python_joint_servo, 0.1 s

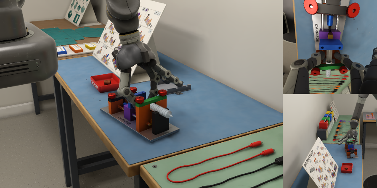R joints -40 38 -24 135 26 7 -16, 443 67 89, 14 -16 -98, 98 15 11, 27, tips 0 -27 176, 30 125 157, 0 24 178, -30 123 159. Torso joints 859. Camera -17 -755 494, 45 81 -38, 87 -49 -2
arm.servo_j([-0.701, 0.661, -0.411, 2.355, 0.451, 0.126, -0.272])
arm.gripper.move(0.027)
arm.move_thumb(0.000, -0.027, 0.176)
arm.move_index(0.030, 0.125, 0.157)
arm.move_middle(0.000, 0.024, 0.178)
arm.move_ring(-0.030, 0.123, 0.159)
torso.move(0.859)

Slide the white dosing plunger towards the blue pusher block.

arm.servo_j([-0.699, 0.660, -0.410, 2.355, 0.451, 0.125, -0.273])
arm.gripper.move(0.022)
arm.move_thumb(0.000, -0.023, 0.176)
arm.move_middle(0.000, 0.020, 0.178)
arm.move_ring(-0.030, 0.125, 0.157)
